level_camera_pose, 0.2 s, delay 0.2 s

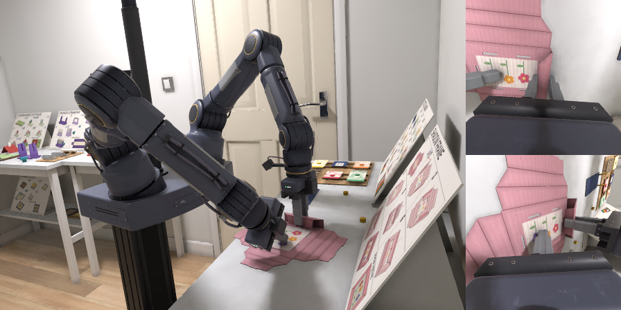R 83 401 796, 44 69 57, 42 -72 55, 0. L 146 392 878, 1 100 0, 61 -1 79, 21. Base. Camera 1216, -2 22 97, 100 10 0
R521600449544569557542428555000 L536598469501600500561499579021 B500500500

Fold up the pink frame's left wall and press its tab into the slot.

R520603449543571556543429556000 L536597469500600500561500579017
